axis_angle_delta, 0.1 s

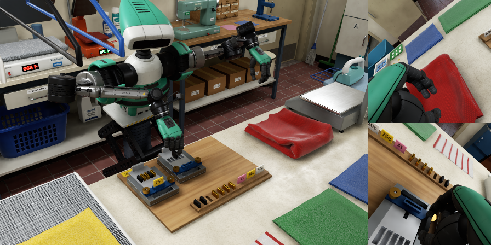R 488 -179 103, 1 2 -100, 99 -10 1, 13, tips 15 28 124, 15 67 125, 6 45 63, -10 42 56, -22 42 51. L 482 304 264, 1 0 -100, -100 0 -1, 24, tips 15 -28 124, 24 -66 125, 7 -66 125, -10 -40 66, -22 -39 60. Base. Camera 1347 -924 870, -64 59 -49, 67 74 2

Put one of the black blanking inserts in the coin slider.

right position: -2.9 0.3 -1.5; rotation: -0.05 1.00 -0.04 0.6; gripper: 0.0; thumb: 0.1 1.5 -0.4; index: 0.2 -1.4 -0.4; middle: 0.0 0.0 0.0; ring: 0.0 0.0 0.0; little: 0.0 0.0 0.0
left position: 0.0 0.0 0.0; thumb: 0.0 0.0 0.0; index: 0.0 -0.1 0.0; ring: 0.0 0.0 0.0; little: 0.0 0.0 0.0
base: 0.0 0.0 0.0
